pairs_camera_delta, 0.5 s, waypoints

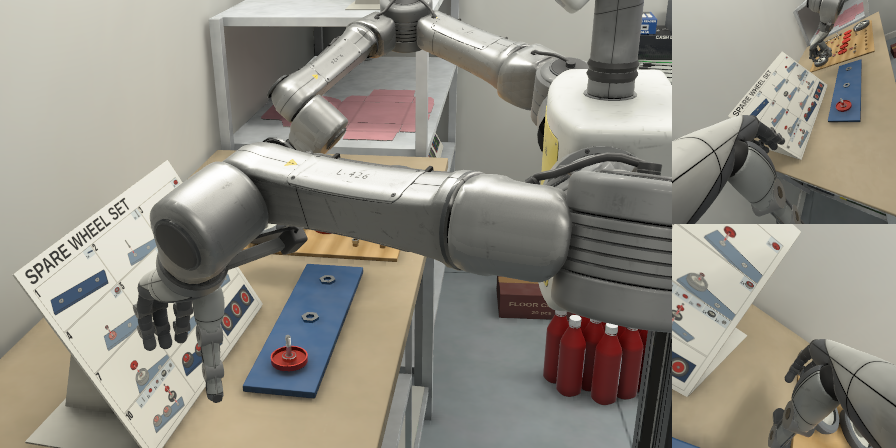R -130 9 1491, 2 91 42, -95 -12 30, 26, tips 15 22 122, 17 80 124, 7 47 80, -11 43 71. L -150 144 861, 3 91 41, 55 33 -77, 104, tips 9 10 133, 25 -112 135, 6 -113 135, -11 -113 131. Base. Camera 708, -4 -91 -41

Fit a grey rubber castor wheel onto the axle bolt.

R: position x=-29 y=-49 z=+158 rotation rx=-0.6 ry=+3.2 rz=+1.7 grip=+1 thumb thumb_x=+0 thumb_y=+0 thumb_z=+0 index index_x=+0 index_y=+0 index_z=+0 middle middle_x=+0 middle_y=+0 middle_z=+0 ring ring_x=+0 ring_y=+0 ring_z=+0 | L: position x=+0 y=-1 z=+1 rotation rx=-0.1 ry=+0.0 rz=+0.0 | base forward=+0 left=+0 turn_left=+0.0
